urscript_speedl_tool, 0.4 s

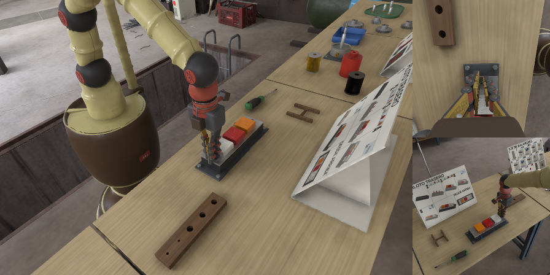R -33 564 580, 1 100 0, -79 1 62, 8. Base. Camera 628, -5 65 76, 100 8 0

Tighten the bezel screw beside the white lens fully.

speedl(in_tool([-0.001, 0.006, 0.000, 0.00, 0.02, 1.02]), a=5)
rq_move(254)
set_base([0.000, 0.000, 0.000])
